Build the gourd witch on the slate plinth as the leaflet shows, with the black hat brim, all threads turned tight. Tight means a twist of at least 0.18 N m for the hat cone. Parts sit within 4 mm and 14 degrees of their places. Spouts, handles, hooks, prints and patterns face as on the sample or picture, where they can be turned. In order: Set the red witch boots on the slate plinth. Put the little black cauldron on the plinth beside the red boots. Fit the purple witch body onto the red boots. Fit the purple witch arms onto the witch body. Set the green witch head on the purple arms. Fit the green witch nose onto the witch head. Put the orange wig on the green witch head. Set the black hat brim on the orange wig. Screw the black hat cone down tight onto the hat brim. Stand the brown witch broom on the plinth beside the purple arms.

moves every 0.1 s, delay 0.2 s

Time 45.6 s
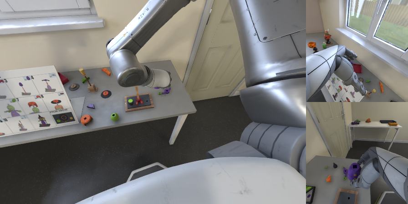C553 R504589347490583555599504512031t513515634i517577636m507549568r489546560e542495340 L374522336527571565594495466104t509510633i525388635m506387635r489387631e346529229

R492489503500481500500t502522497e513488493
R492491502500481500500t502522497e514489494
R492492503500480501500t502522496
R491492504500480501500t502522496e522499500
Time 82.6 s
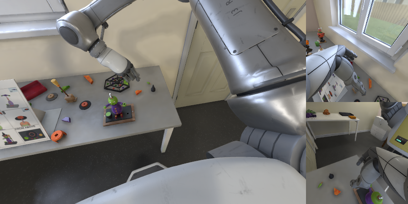C553 R474583349520591535579507439036t513515634i516587635m507547580r489544571e516501336 L373521335527571565594495467104t509510633i525388635m506387635r489387631e345528228

hold
hold
hold
hold
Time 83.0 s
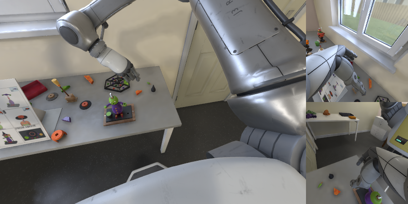C553 R475583350520591536579507439036t513515634i516587635m507547580r489544571e518502337 L374521336527571565594495466104t509510633i525388635m506387635r489387631e347529230

hold
hold
hold
hold
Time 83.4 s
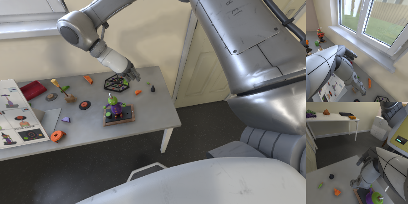C553 R475583349520591536579507439036t513515634i516587635m507547580r489544571e518502337 L374521335527571565594495466104t509510633i525388635m506387635r489387631e347528230

Rt500498501i500503501
Rt499492501i500510501
Rt497483500i500518500
Rt497480498i500520498
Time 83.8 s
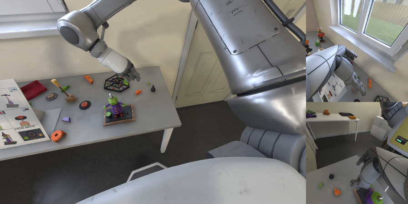C553 R475583349520591536579507439038t512513635i516589636m507547580r489544571e518502337 L374521336527571565594495466104t509510633i525388635m506387635r489387631e347528230

Rt497484498i500514498
hold
hold
hold
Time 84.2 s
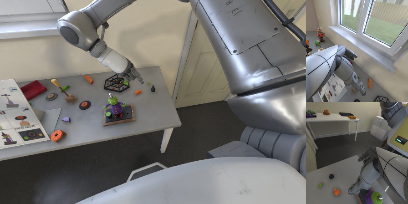C553 R475583349520591536579507439071t509491633i516612634m507547580r489544571e518502337 L374521336527571565594495466104t509510633i525388635m506387635r489387631e347528230

R503502503499504501500t500503501i500499501
R504506508498508501500t501507501i500496501
R506510514497513502500t501509501i500493501
R507513517496517503500t502510500i500491501
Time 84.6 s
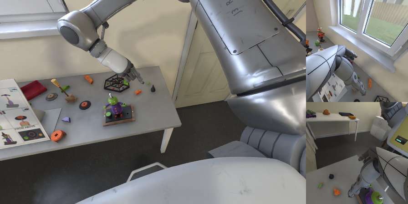C553 R475583350520591535578507437072t509490633i516611634m507547580r489544571e518502338 L374521336527571565594495466104t509510633i525388635m506387635r489387631e347529230

R507514519496519503500t501509499i500490500
R508514519496519503500t502509498i500490499
R508514519497518504500t502509495i500490496
R508514519497518504500t502509492i500490492
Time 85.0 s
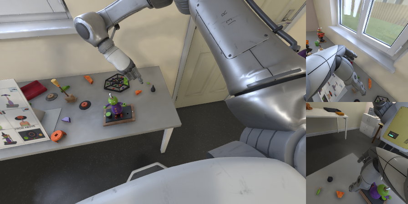C553 R477589357525594523559505419051t511505634i516599636m507547580r489544571e522512344 L374521336527571565594495467104t509510633i525388635m506387635r489387631e347528229

R508514518497518504500t502509490i500491490
R508514518497519505500t502510493i500491492
R508514519498519505500t502510496i501491496
R508514519498518505500t501508499i501490499
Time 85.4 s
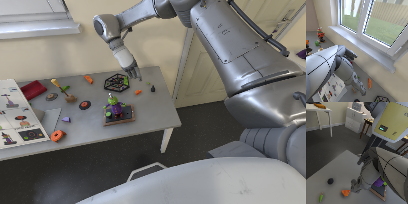C553 R480595364525596512536503407032t514517624i516584626m507547580r489544571e528521348 L374521335527571565594495466104t509510633i525388635m506387635r489387631e347528229

R508514518498518505500i501490500
R509514518499518505500i500495500
R509514518499518505500t501503500i501495500
R509514518499519506500t501505500i501496500
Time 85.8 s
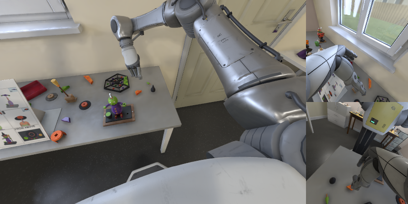C553 R483601372520598503509501400017t516526622i518572624m507547580r489544571e534529351 L374521335527571565594495466104t509510633i525388635m506387635r489387631e347528229

R509515518500519506500
R509515518500519506500t501504500i500498500
R509514517500518506500t500501500i500498500
R508514517501518505500t500505499i500494498m500500499r500500498
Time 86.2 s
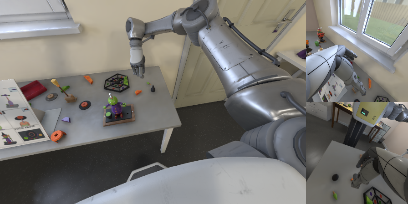C553 R485607379514599497486499401011t516530622i519568624m507547580r489544571e540535353 L374521335527571565594495466104t509510633i525388635m506387635r489387631e346528229

R508514517501519505500t501502500i499500500m500501500r501500500e514513502
R509515517501519506500
R509516517502519506500i500503501m500500501r500500501
R509519517502518505500i500501500
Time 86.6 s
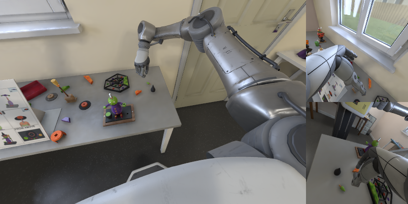C553 R487613386506600495461498408005t517534622i519565623m507547579r489544570e547541354 L374521335527571565594495466104t509510633i525388635m506387635r489387631e346528229

R507524514502516505500
R506529511502513504500
R504527506502508502500
R502520502501503501500
